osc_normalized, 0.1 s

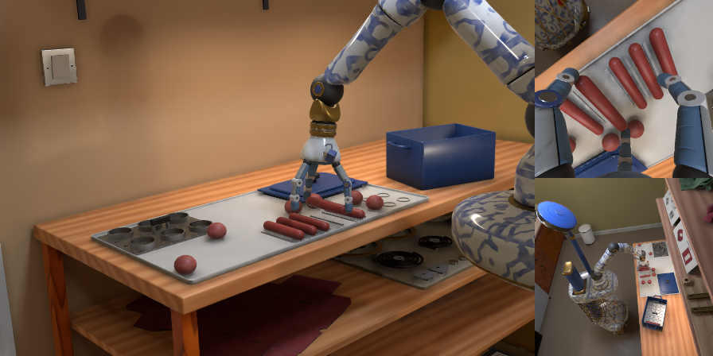R 513 193 62, 1 16 -99, 89 45 9, 125, tips 0 -76 147, 53 31 150, -63 40 148. Base. Camera -551 1283 505, 72 -64 -25, -67 -74 -4

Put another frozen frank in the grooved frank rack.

[0.010, -0.140, 0.058, 0.000, 0.003, -0.022, -0.74, 0.000, -0.008, 0.000, 0.013, 0.007, -0.006, -0.013, 0.012, -0.001, 0.000, 0.000, 0.000]
